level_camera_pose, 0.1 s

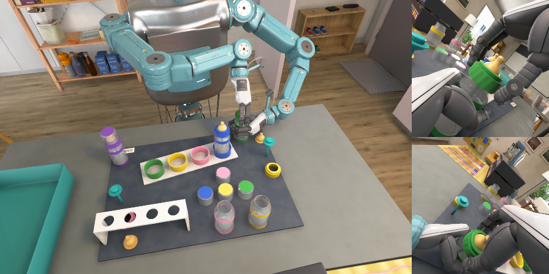R 105 607 685, 0 100 0, -1 0 -100, 62, tips 15 8 124, 21 84 125, 4 84 125. L 61 665 694, -97 15 20, 20 0 98, 4, tips 15 -33 120, 21 -57 121, 4 -47 121. Base. Camera 734, -3 72 69, 100 5 0
R526652421500600500499500400062t500500500i500500500m500500500 L515666424403515520520500598004t500500500i500500500m500500500 B500500500

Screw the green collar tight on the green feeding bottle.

R526652421500600500518500402061 L515666424403515520520500598000t503470487i499512496m501505498
